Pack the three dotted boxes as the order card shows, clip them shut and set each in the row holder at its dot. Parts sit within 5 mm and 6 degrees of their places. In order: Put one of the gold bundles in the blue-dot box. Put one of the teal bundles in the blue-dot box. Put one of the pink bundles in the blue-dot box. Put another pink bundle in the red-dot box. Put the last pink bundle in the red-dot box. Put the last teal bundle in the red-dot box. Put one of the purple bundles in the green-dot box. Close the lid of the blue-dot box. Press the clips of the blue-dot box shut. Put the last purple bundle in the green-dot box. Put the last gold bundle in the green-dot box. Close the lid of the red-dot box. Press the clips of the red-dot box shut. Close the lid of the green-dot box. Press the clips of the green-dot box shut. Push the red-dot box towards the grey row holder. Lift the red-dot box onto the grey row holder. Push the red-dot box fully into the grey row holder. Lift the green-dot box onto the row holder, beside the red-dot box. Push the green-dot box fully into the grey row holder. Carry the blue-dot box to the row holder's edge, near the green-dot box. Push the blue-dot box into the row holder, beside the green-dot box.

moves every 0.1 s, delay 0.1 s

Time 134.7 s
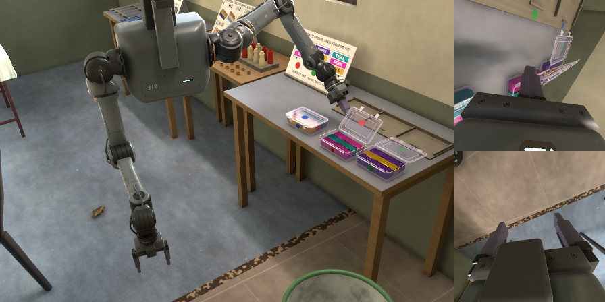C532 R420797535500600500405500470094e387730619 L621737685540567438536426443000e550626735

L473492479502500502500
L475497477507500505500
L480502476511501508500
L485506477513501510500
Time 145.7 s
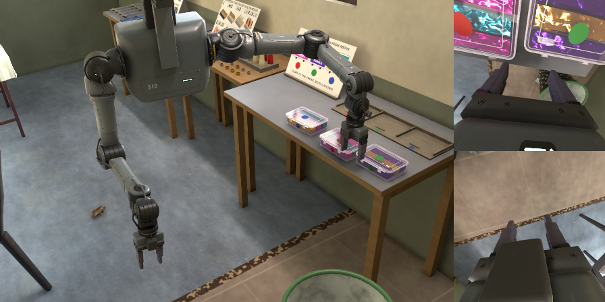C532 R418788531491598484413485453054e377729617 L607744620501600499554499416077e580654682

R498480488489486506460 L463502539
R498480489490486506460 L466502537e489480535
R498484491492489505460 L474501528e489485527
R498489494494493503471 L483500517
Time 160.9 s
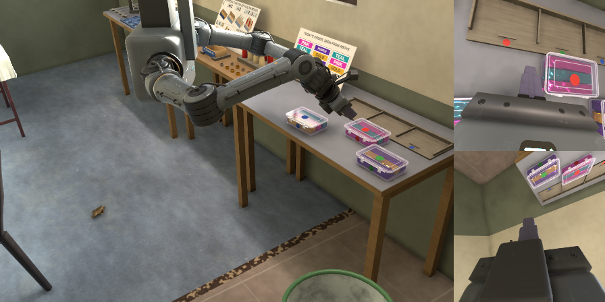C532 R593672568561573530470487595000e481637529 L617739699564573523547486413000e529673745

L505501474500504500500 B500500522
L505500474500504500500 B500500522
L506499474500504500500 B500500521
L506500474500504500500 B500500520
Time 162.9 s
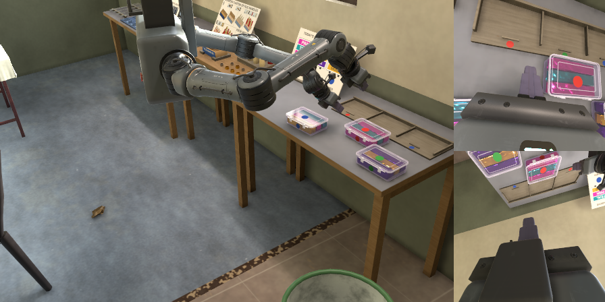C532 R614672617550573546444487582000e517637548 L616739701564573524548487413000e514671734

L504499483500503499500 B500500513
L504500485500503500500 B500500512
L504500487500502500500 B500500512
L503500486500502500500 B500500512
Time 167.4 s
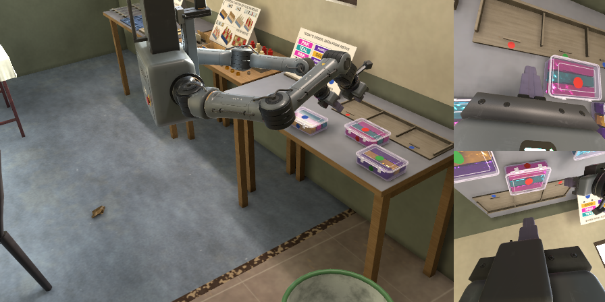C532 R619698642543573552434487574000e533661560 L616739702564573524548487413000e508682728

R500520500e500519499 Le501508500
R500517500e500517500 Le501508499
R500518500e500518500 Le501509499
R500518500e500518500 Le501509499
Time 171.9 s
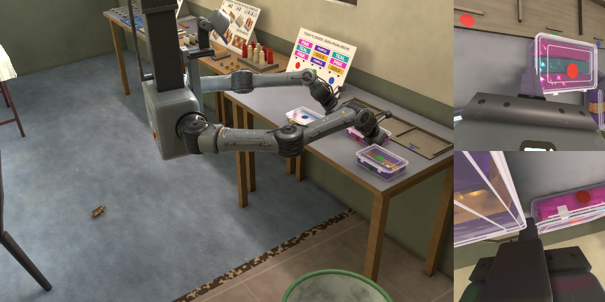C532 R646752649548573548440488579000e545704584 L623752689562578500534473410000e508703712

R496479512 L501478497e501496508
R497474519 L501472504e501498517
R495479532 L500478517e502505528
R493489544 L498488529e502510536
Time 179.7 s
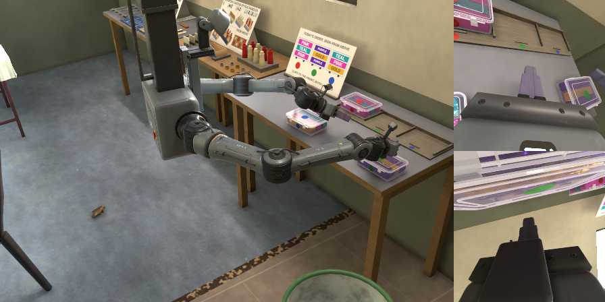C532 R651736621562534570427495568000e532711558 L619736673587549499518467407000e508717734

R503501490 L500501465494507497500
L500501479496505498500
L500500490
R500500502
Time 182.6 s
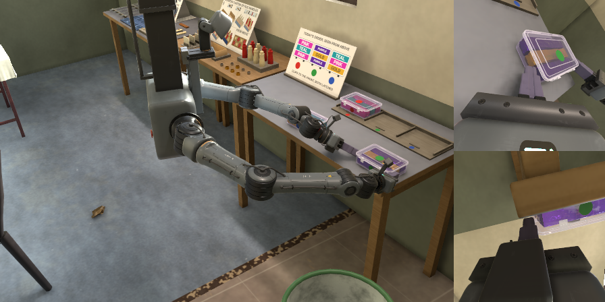C532 R644753592572530563435495576000e517720548 L619753632585546475496459409000e516724714

R497500505 L503500496
R497500508 L503500494
R496500509 L503500493499500500500
hold
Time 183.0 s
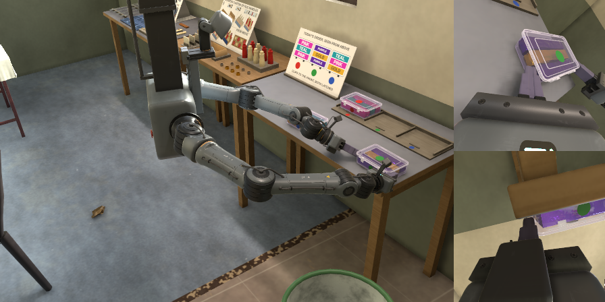C532 R644753592572530562436496577000e516720546 L621753632586546476497459409000e515723712

R497500510
hold
hold
R497495510 L500494493
R497489511 L501488493
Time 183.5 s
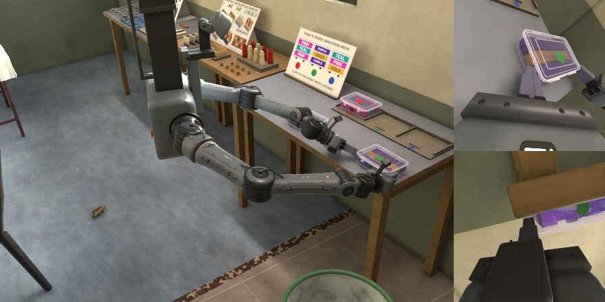C532 R643752592573530562437495577000e516720546 L621753632586546477498459409000e515723711

R499481514 L502478496
R501475519 L503473502
R503479531 L506477514499502499500
R505489542 L509486526
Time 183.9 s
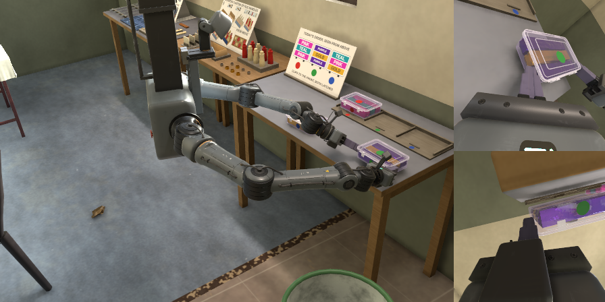C532 R644745594573531561437496577000e516717546 L621746634586547478498460409000e516720713

R506497552 L510493535
R507499556 L511497539
R508500556 L512498539
R508499556500498500500 L513497539
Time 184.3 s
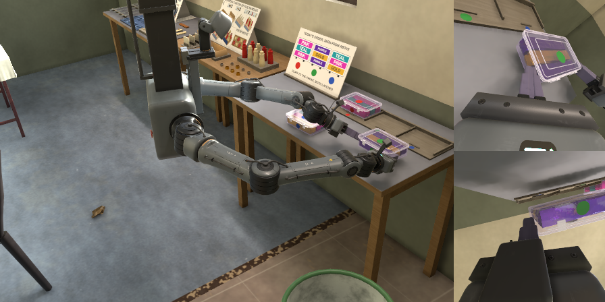C532 R648743610573531561437496577000e522717553 L626744650585547478498460408000e517720725

R508499556 L512497539
R507500557 L512497540499503499500
R507501556 L512498541
R507500557 L512497541
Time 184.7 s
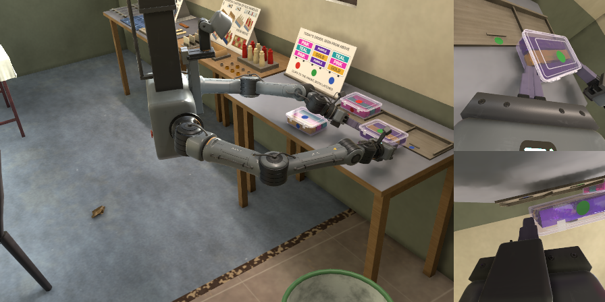C532 R654743630573531561437496578000e530717565 L632744670585547477497460408000e516720738

R508500556 L512497540
R507499555501499500500 L512497539
R506499551 L511497535
R504499546 L510497529
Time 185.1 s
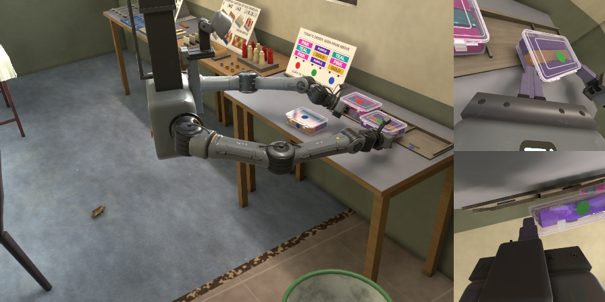C532 R660743650573531561437495578000e537717582 L637744690585547477497460408000e514720748

R502499535500498499500 L508497519
R500499525 L505497509
R498499515 L503497499
R497499510
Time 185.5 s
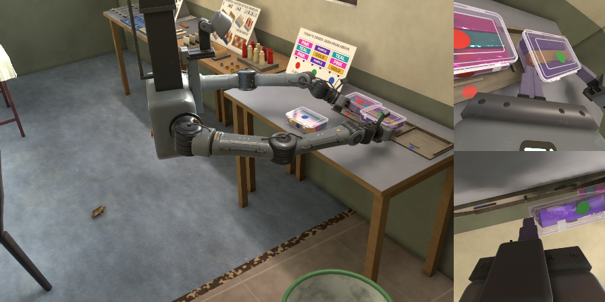C532 R663743662573531560438496578000e540717594 L640744702585547477497460408000e513719751

hold
hold
hold
R500502511500497500500 L502500493
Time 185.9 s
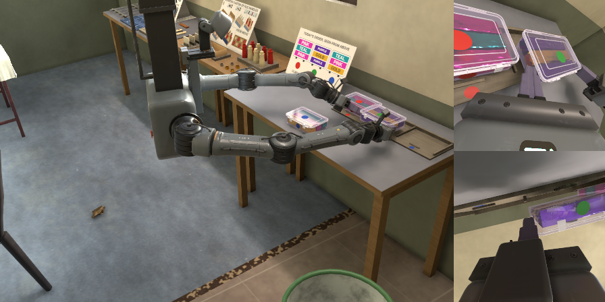C532 R663744662573531560438496578000e540717595 L641744702585547477497460408000e513719751

R502506512500496500500 L503504493499500499500
R502508513500496500500 L504506494499499499500
R501509512500496500500 L503507493
R499508510 L502506492499501498500
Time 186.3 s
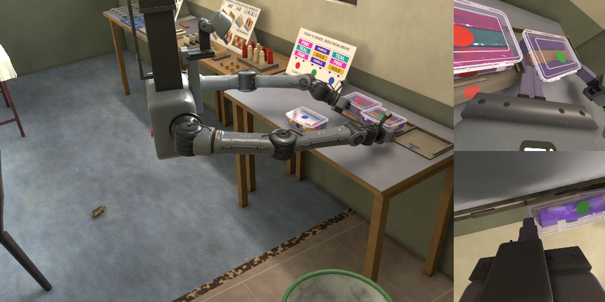C532 R665747663572531563435496576000e540717601 L641747703586547479499460408000e514720751

R497507509 L501505493
R499505503501500500500 L500502498499503499500
R501502498501502500500 L498499503499505499500
R500501492 L492500505
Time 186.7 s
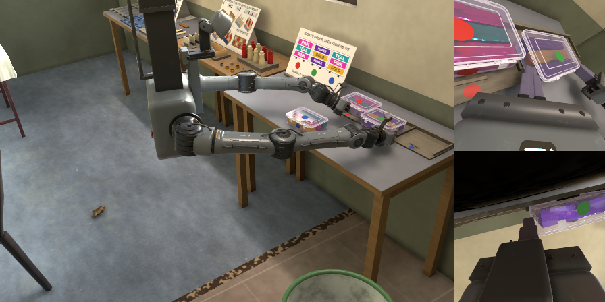C532 R665749663572531563435495576000e540719604 L641749703586546476497459409000e513721751

R497501486 L486500505
R493502484499501500500 L485498501
R488504485498502500500 L486493498
R478503489498503501500 L480486496
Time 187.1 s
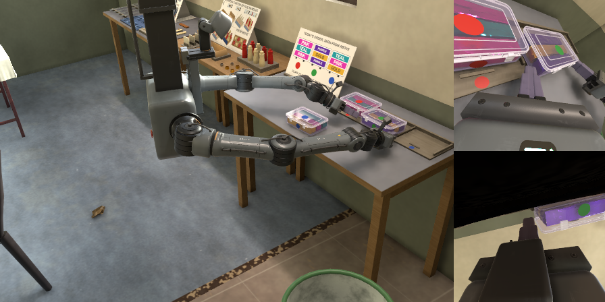C532 R663750658573531561437496578000e540720596 L636749705585546475495459409000e510723758

R467502496498503501540 L473480495
R463501511498503501540 L471475497
R465501527498503501540 L474473500
R473501539498503501540 L483477502
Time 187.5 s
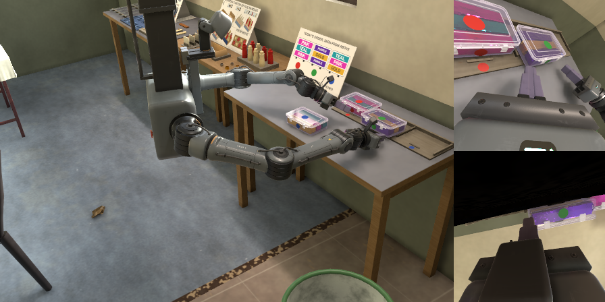C532 R649751660576534556441498581003e535722578 L624740703585545475495459409000e507722766

R482500541498504501534 L491485502
R493500536498504501500 L496492500
R502500527498503500500
R506501517
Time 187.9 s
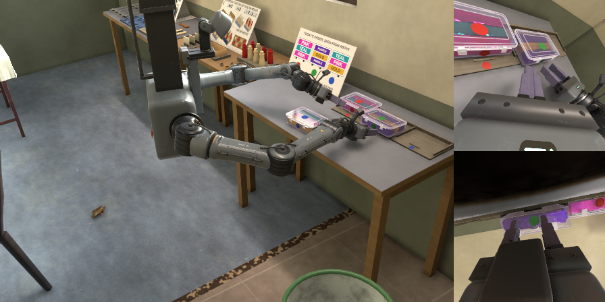C532 R644751676578537550446499584044e537722584 L620734704585546475495459409000e505720770

R507500509499501500500
R508500505
R508500505
R510500507
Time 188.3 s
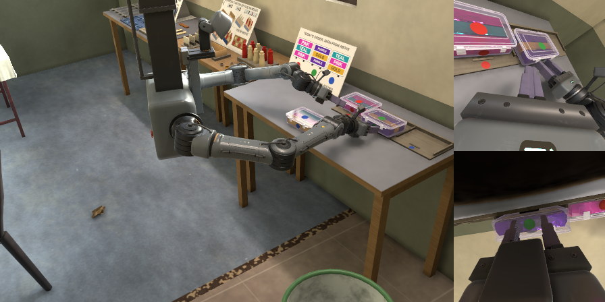C532 R647751680579537549447500585044e539722591 L620734704585546475495459409000e505720770

R512500509
R514500510 L500500501
R514500509
R511500508
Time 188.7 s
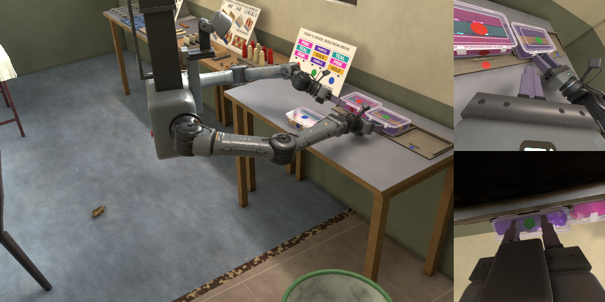C532 R653751684579537549447500585044e540721599 L620734704585546475495459409000e505720770

R508501506
R507501504
R506501504
hold
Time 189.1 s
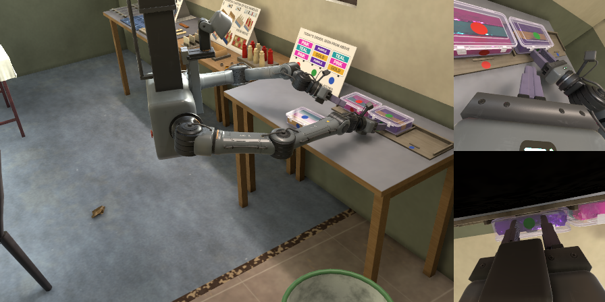C532 R656752686579537549447500585044e540720607 L620734704585546475495459409000e505720770

R501500501
hold
hold
hold
R495497496 L493500502501499500500
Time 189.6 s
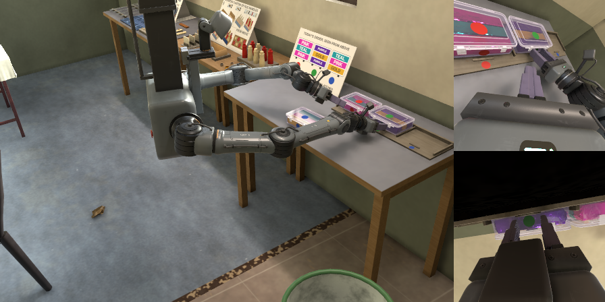C532 R657752686579537549447500585044e540720609 L620734704585546475495459409000e505720770

R491491491 L484499504502498499500
R489480483500500501500 L476499505503496499500
R487470479500499501460 L471500506504495499500
R481467478501499500460 L469499507505494499500
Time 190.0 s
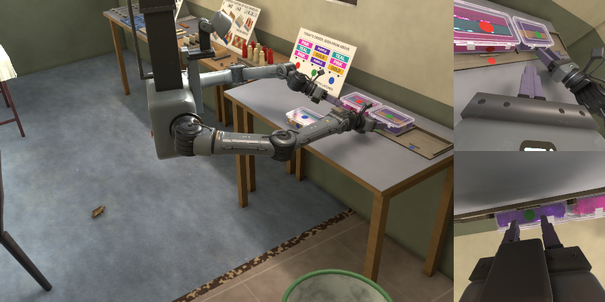C532 R653748683579538549447500585044e540719600 L614734706587545479498461408000e502721774

R472473481501498500460 L469499507505494499500
R461484489501497500500e493494459 L468499507504495498500
R453496496502495500500 L468500508504495499500
R449503500502494500467 L468501509505494499500
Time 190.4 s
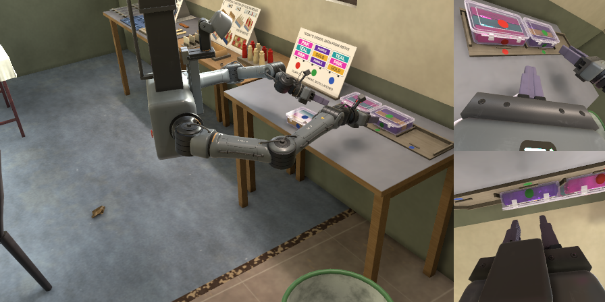C532 R641736675578537551445499584033e537715582 L600733709589544489504467406000e498721780

R450504501502495499500 L469501508505494499500
R451504501502495499500 L472503506504495499500
R450505501502495500500 L475503506504495499500
R449505501502495500500 L477503506504495499500
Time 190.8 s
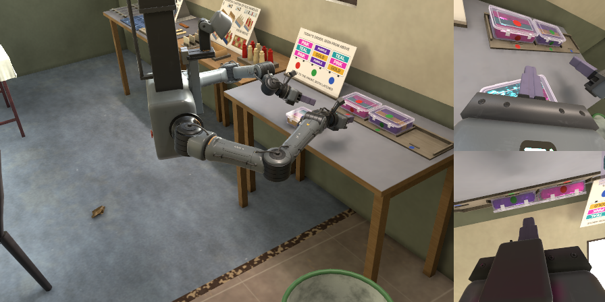C532 R619737676574534558439498579000e532718568 L587734713591542499511473404000e495722783

R450505501502495500500 L478502505503495499500e505489496
R456504501501496500500 L480502504503496500500e507478498
R461503501501496499500 L482502503503497500500e506458499
R468503502501496499500 L482503503503497500500e504432496
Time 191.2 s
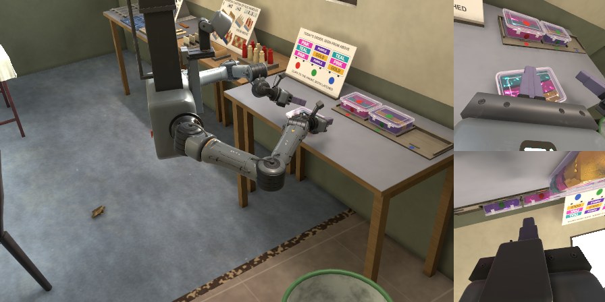C532 R598739677570532563434496575000e526720559 L577735716591540506517478404000e496717782

R477502501501498500500 L480503505503496499500e502421489
R486502501501499500500 L479504507503495500500e502420476
R494501500 L478506507503495500500e501422465
L478505506503495500500e501429453
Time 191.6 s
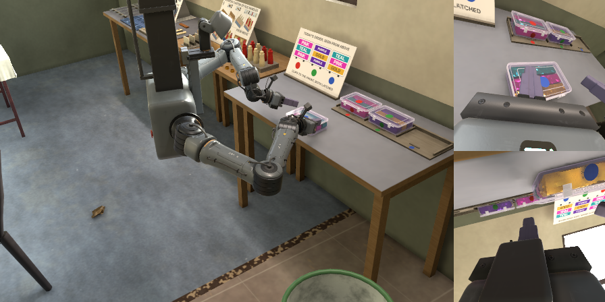C532 R587740678568530566431495573000e524721556 L568737718592538512521481404000e497686777

L477505506503495500500e500439445
L478505506503495500500e499450441
L481505505503496500500e499464445
L486503503502497500500e500477457
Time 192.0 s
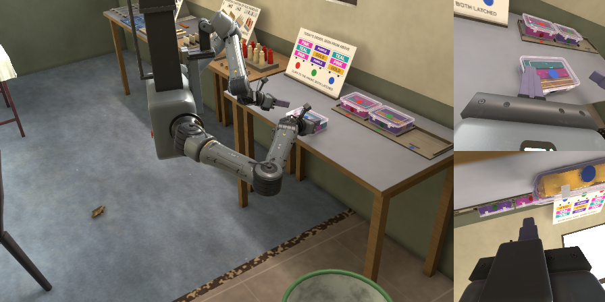C532 R587740678568530567431496572000e524721555 L559739721591536520527485405000e496660755

R500500500 L493502501e500490477
L498501500501499501500
L500501500
hold
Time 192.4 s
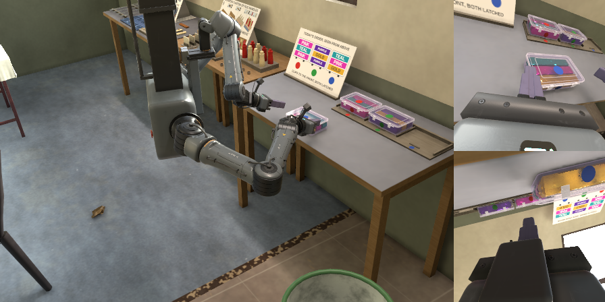C532 R587740678568530567431496572000e523721555 L555740722591535523530487405000e495653744

hold
hold
L500500499
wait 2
R501506502 L501507500e502499490
R501514504 L503514501e505499478
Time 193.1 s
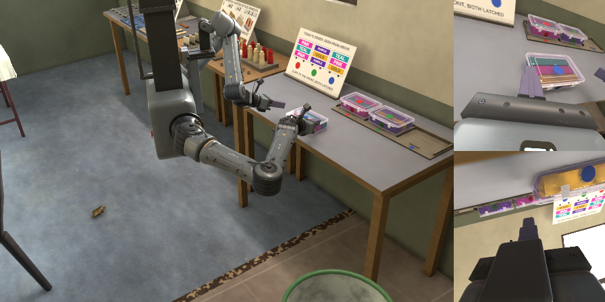C532 R587740678568530567431496572000e523721555 L555740722590536524530487405000e495653744

R501522505 L506521501e509502468
R501526506 L507526500e512506461
R499523506 L505523498e510508463
R497515505500499500500 L504515497e507509476
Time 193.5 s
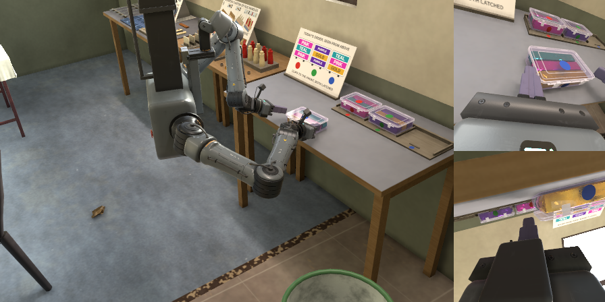C532 R587748680568531567431495572000e524726557 L557748722591535524530488405000e498655730

R496508505 L504508496500500500500
R496503506 L504503495
R496500505 L503500496
R497500504 L503500496
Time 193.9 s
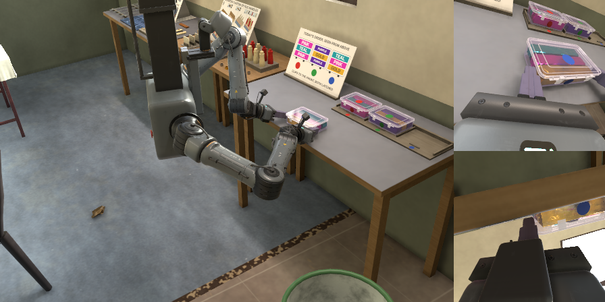C532 R586753682568531567431495572000e524728559 L559753720591535524530487405000e500657723

R496500505 L504500495
R495500506 L504500494
R494500506 L504500494
hold
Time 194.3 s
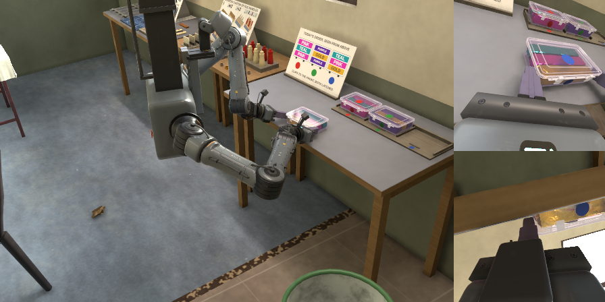C532 R586753683569531566432496573000e525728560 L559753720590535525531488406000e500657723

hold
R496495506 L505495494
R499491506 L509491494
R510491506 L520491494
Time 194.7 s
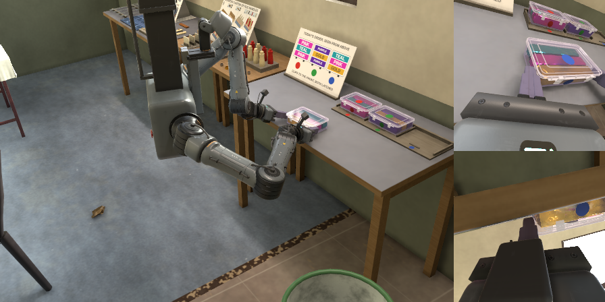C532 R586752683569531565432496574000e525728560 L560752720590536525531488406000e500657723

R520495507 L529494495e500502523
R519496507 L528496495e503507525
R511497507 L521497495e503507520
R501499506 L511499494
